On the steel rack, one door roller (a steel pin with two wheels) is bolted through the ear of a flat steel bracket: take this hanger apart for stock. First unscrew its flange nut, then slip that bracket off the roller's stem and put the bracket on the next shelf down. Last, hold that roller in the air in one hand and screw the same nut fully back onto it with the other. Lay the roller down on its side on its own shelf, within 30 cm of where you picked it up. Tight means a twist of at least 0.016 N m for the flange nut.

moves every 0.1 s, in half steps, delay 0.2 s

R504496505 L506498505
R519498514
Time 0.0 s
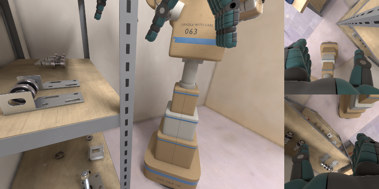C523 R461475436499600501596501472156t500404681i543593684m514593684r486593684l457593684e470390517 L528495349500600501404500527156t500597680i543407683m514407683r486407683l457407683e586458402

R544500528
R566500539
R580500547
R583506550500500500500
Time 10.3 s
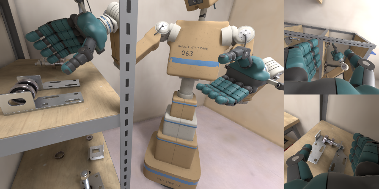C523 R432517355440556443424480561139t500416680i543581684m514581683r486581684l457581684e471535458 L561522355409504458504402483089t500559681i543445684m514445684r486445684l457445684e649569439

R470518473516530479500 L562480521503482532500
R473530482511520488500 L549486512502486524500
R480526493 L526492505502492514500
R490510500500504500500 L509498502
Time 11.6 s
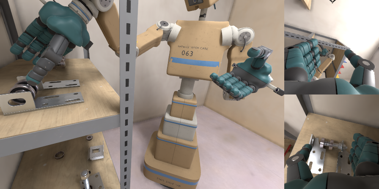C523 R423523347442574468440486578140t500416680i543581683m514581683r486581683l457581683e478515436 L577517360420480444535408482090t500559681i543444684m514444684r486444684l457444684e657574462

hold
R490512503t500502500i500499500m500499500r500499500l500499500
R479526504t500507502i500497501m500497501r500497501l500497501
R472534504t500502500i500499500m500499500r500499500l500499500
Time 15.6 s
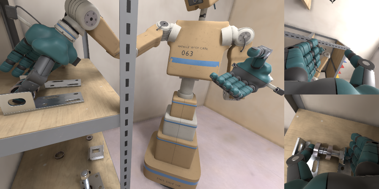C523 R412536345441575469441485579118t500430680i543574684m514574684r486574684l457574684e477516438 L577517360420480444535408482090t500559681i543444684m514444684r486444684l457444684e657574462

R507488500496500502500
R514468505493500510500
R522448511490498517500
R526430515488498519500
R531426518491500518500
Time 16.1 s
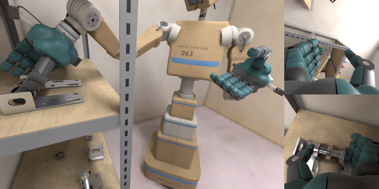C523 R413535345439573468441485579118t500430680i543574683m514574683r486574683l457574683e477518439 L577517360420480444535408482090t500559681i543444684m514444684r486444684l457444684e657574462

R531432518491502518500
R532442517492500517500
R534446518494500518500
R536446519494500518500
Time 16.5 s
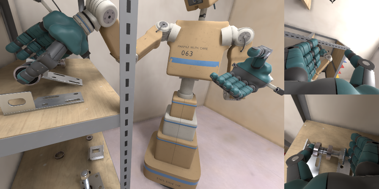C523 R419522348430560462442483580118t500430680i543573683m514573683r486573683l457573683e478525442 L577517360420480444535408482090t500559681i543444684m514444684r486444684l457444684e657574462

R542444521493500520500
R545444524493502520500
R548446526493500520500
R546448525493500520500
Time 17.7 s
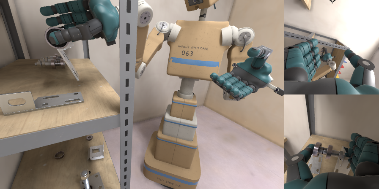C523 R437500357416531455447478582118t500429680i543573683m514573683r486573683l457573683e490538443 L577517360420480444535408482090t500559681i543444684m514444684r486444684l457444684e657574462

hold
hold
hold
R530480517 Lt500498500i500503500m500503500r500503500l500503500
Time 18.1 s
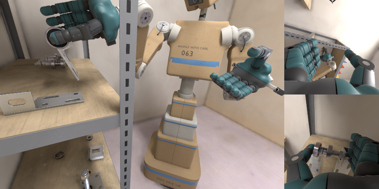C523 R437500357416531455447478582118t500429680i543573683m514573683r486573683l457573683e491538443 L577517360420480444535408482090t500559681i543444684m514444684r486444684l457444684e657574462

R556470532503500502500 L502494504t500496500i500505500m500505500r500505500l500505500
R576464542503496502500
R579466544503494502500 L506494505500502500500t500496500i500504500m500504500r500504500l500504500
R576470545503490502500 Lt500500499i500501500m500501500r500501500l500501500
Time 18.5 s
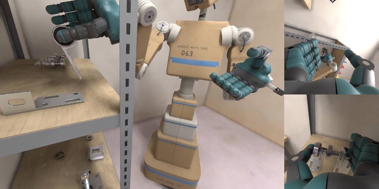C523 R442498360416531455447477582118t500429680i543573683m514573683r486573683l457573683e494539442 L577517360420480444535408482087t500559681i543446684m514446684r486446684l457446684e657574462

R576474539504486501500 L502496501t500495499i500502500m500502500r500502500l500502500
R578478536507480500500 L500494503499502502500t500499500i500501500m500501500r500501500l500501500
R582482531507476500500 Lt500496500i500502500m500502500r500502500l500502500
R580488523506472502500 L502494504t500499500i500501500m500501500r500501500l500501500
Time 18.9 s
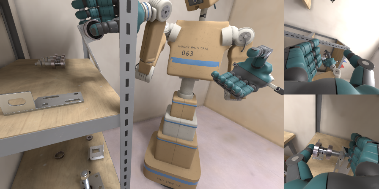C523 R459493368420530449441476577118t500429680i543573683m514573683r486573683l457573683e505543440 L577517360419480445535408482081t500556680i543449684m514449684r486449684l457449684e658574461

R578492516506468502500 L502494504498500499500
R573498510507468500500 L502494504
R569500504507468500500 L502494504500502500500
R570502500509466502500 L500494503500502500500
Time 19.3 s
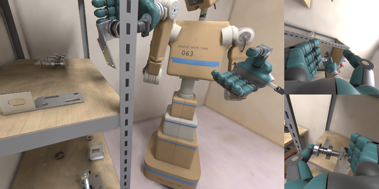C523 R476491372432532434427473563118t500429680i543573683m514573683r486573683l457573683e516546440 L577516361419480445535408482078t500554680i543450684m514450684r486450684l457450684e658574461

R570502500508466503500 L500494503
R568504499506466502500
R570504497506466502500 L501494506500502500500
R568504496506466502500 L501494506
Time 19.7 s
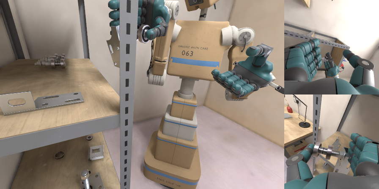C523 R490493372449535421414471543118t500429680i543573683m514573683r486573683l457573683e522548441 L577515361418480446535408482078t500554680i543450684m514450684r486450684l457450684e659574460

R568504496506466505500
R567504498506466505500 L500494503497500500500
R567504498505466504500
R565504496505468504500 L501494506500502500500
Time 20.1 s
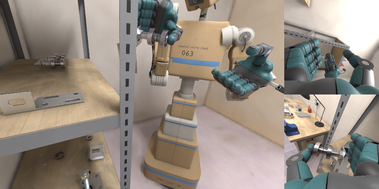C523 R505495370469538413407469520118t500429680i543573683m514573683r486573683l457573683e526549442 L577515361418480447534408482078t500554680i543450684m514450684r486450684l457450684e660573459

R567504498504466505500
R567504498504466505500
R564504498504466505500 L500496503
R564502495502466504500 L499494504
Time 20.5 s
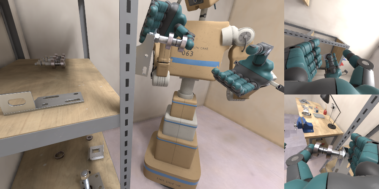C523 R520497369491539409406468496118t500429680i543573683m514573683r486573683l457573683e528550443 L577514361417479448534408482078t500554680i543450684m514450684r486450684l457450684e661573459

R561502496501466506500
R562502494501466506500
R562502491499466504500
R559502484498466506500
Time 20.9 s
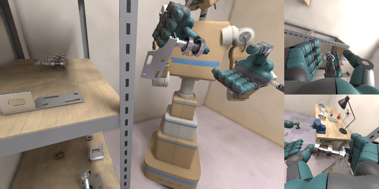C523 R534500367512541409410466472118t500429680i543573683m514573683r486573683l457573683e527551444 L577514361417479448534408482078t500554680i543450684m514450684r486450684l457450684e661573459

R557502478496466505500
R550500463493468502500
R543502450492472501500
R532502441493478500500
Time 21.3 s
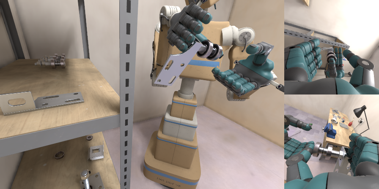C523 R547502363534540415420464451118t500429680i543573683m514573683r486573683l457573683e527552444 L577514362417479448534408482078t500554680i543450684m514450684r486450684l457450684e661573459

R518498443491486498500
R505494466
hold
L498494506497502500500
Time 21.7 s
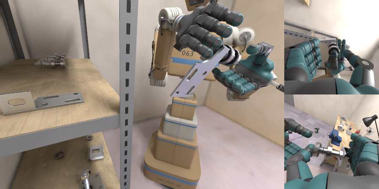C523 R555504350548536420429463441118t500429680i543573683m514573683r486573683l457573683e524550443 L577514361417479448534408482078t500554680i543450684m514450684r486450684l457450684e661573459

hold
L499498502500500500500
R499492502498500503500 L499498502
hold
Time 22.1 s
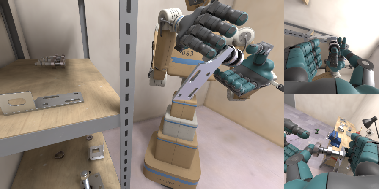C523 R555504349549534420429462441118t500429680i543573683m514573683r486573683l457573683e524550443 L577514362417479449534408483078t500554680i543450684m514450684r486450684l457450684e661573459

hold
R498492506498500503500
hold
R498492503498500503500 L496494505
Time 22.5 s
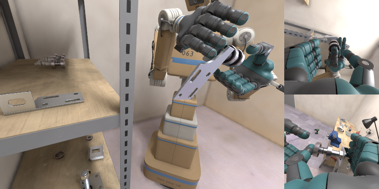C523 R555504348549534420429462441118t500429680i543573683m514573683r486573683l457573683e524550443 L577514361417479448535408482078t500554680i543450684m514450684r486450684l457450684e661573459

hold
R499492504498500503500
hold
hold
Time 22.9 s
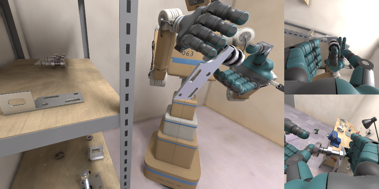C523 R554504348548534419429461441118t500429680i543573683m514573683r486573683l457573683e524550443 L577514362417479448535408482078t500554680i543450684m514450684r486450684l457450684e660573459

hold
L484486495t500495500i500505500m500505500r500505500l500505500
L465476486501500498500
L457472480t500495500i500505500m500505500r500505500l500505500
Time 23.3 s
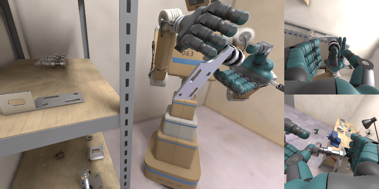C523 R555504348548534419429461441118t500429680i543573683m514573683r486573683l457573683e524551443 L577514362417479448534408482078t500553680i543450684m514450684r486450684l457450684e660573459

L456476479t500499500i500501500m500501500r500501500l500501500
R498492506 L458480479t500494500i500502500m500502500r500502500l500502500
L458482479t500498500i500502500m500502500r500502500l500502500
L457484478t500495500
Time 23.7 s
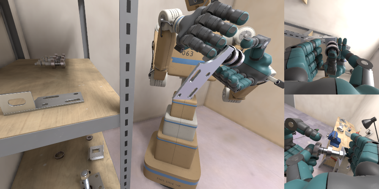C523 R554504348548534419429461441118t500429680i543573683m514573683r486573683l457573683e524551443 L568509356417480448534408482069t500550680i543455684m514455684r486455684l457455684e649573452

L456486479t500489498i500506499m500506499r500506499l500506499
L463488482t500499500i500501500m500501500r500501500l500501500
L471490486
L477490490501500498500
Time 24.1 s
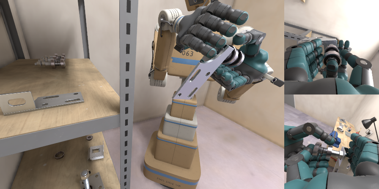C523 R554504349548534419429461441118t500429680i543573683m514573683r486573683l457573683e524551443 L559506351417480448534408482060t500544680i543458683m514458683r486458683l457458683e637571446

L480490493
L488494496
hold
hold
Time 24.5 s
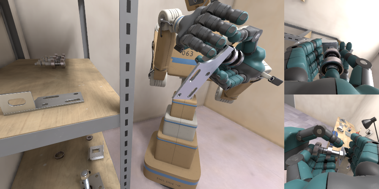C523 R554504349548534419429461441118t500429680i543573683m514573683r486573683l457573683e524551443 L554505348417480448534408481063t500546680i543457684m514457684r486457684l457457684e632569443

hold
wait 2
L503498502
hold
hold
